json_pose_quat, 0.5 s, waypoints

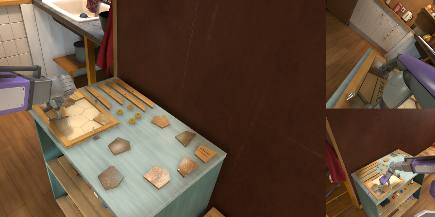R 424 410 33, -2 10 -99, -18 98 10, 81, tips 15 -1 122, 24 95 121, 6 95 123, -9 31 77, -18 32 69. Base. Camera 339 -550 719, 46 67 -58, 86 -50 10
{"arm": {"position": [0.424, 0.410, 0.033], "rotation": [0.007, 0.091, -0.994, -0.052], "gripper": 0.081, "thumb": [0.015, -0.001, 0.122], "index": [0.024, 0.095, 0.121], "middle": [0.006, 0.095, 0.123], "ring": [-0.009, 0.031, 0.077], "little": [-0.018, 0.032, 0.069]}, "base": [0.000, 0.000, 0.000]}

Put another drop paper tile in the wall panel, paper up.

{"arm": {"position": [0.425, 0.410, 0.065], "gripper": 0.082, "index": [0.023, 0.095, 0.122], "middle": [0.006, 0.096, 0.122], "little": [-0.018, 0.032, 0.070]}}
